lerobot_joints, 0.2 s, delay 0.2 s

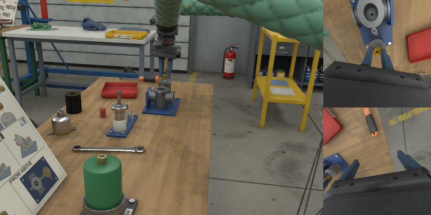R joints 99 55 -95 96 -85 92 -140, 821 -379 162, 0 0 -100, 0 -100 0, 110. L joints 112 12 -116 94 111 -69 148, 755 -126 119, 0 1 -100, 96 -26 0, 24. Torso joints 564. Camera 399 1098 467, 27 -89 -36, -95 -30 2
{"right_j1.pos": 98.6, "right_j2.pos": 55.5, "right_j3.pos": -94.8, "right_j4.pos": 95.6, "right_j5.pos": -85.4, "right_j6.pos": 91.6, "right_j7.pos": -139.9, "right_grip.pos": 100, "left_j1.pos": 112.1, "left_j2.pos": 11.5, "left_j3.pos": -115.8, "left_j4.pos": 93.7, "left_j5.pos": 111.1, "left_j6.pos": -69.1, "left_j7.pos": 148.1, "left_grip.pos": 22, "t1.pos": 564.0}

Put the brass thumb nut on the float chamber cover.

{"right_j1.pos": 98.6, "right_j2.pos": 55.5, "right_j3.pos": -94.8, "right_j4.pos": 95.6, "right_j5.pos": -85.4, "right_j6.pos": 91.6, "right_j7.pos": -139.9, "right_grip.pos": 100, "left_j1.pos": 111.6, "left_j2.pos": 11.4, "left_j3.pos": -115.9, "left_j4.pos": 93.6, "left_j5.pos": 110.7, "left_j6.pos": -68.7, "left_j7.pos": 148.2, "left_grip.pos": 0, "t1.pos": 564.0}
